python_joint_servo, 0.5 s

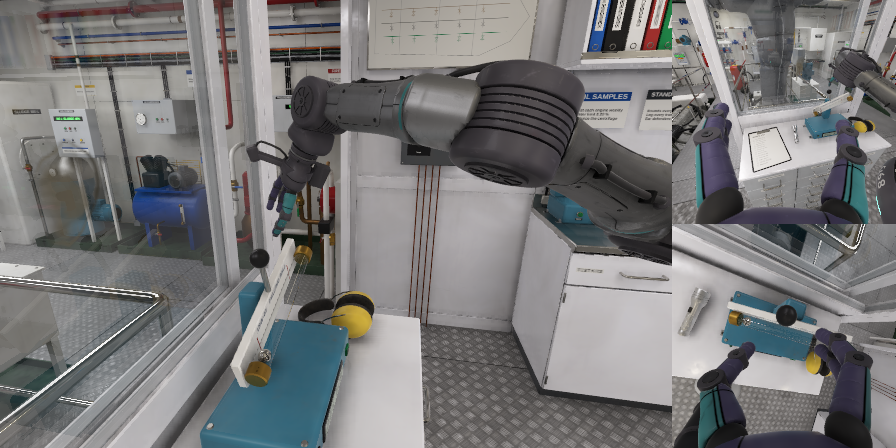R joints 115 8 -88 74 76 -66 25, 323 -531 379, 23 -41 -88, -38 -87 31, 50, tips 0 -30 96, 8 31 97, -8 31 97. L joints 146 85 77 139 -61 -27 92, 255 112 538, 53 -84 -7, -84 -53 -10, 83, tips 0 50 96, 8 -49 97, -8 -49 97. Torso joints 553. Camera 525 -69 532, -52 -79 -31, -83 55 0
right.servo_j([2.009, 0.147, -1.541, 1.297, 1.322, -1.148, 0.437])
right.gripper.move(0.050)
right.move_thumb(0.000, -0.030, 0.096)
right.move_index(0.008, 0.031, 0.097)
right.move_middle(-0.008, 0.031, 0.097)
left.servo_j([2.554, 1.481, 1.337, 2.431, -1.068, -0.471, 1.611])
left.gripper.move(0.083)
left.move_thumb(0.000, 0.050, 0.096)
left.move_index(0.008, -0.049, 0.097)
left.move_middle(-0.008, -0.049, 0.097)
torso.move(0.553)

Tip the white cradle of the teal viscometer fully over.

right.servo_j([1.957, 0.153, -1.565, 1.271, 1.337, -1.158, 0.508])
right.gripper.move(0.056)
right.move_thumb(0.000, -0.034, 0.095)
right.move_index(0.008, 0.033, 0.096)
right.move_middle(-0.008, 0.033, 0.096)
